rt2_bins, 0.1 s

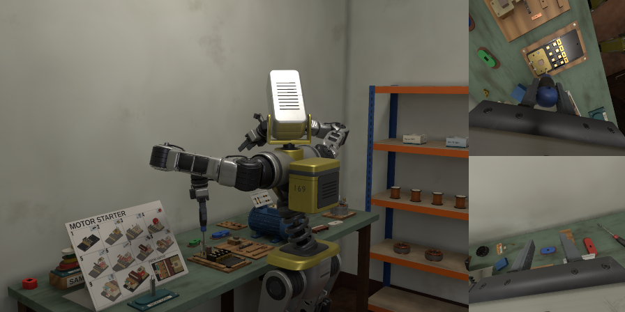R 484 -291 425, 78 0 -62, 0 -100 0, 50. L 412 54 191, -6 -8 -99, -79 62 -1, 32. Base. Camera -971 1449 717, 65 -75 -14, -75 -66 0

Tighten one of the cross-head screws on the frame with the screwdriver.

0 128 128 128 128 128 128 138 128 128 128 127 127 84 202 128 128 128
